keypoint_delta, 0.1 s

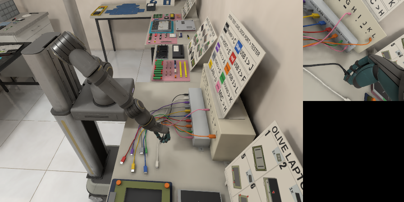R 12 690 499, 0 100 -4, 98 0 -18, 5, tips 20 30 104, 21 49 106, 4 47 105. Base. Camera 776, -4 67 74, 100 5 0

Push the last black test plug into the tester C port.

R499537498504500497494500499t500515494i497491497m500494497 B500500500
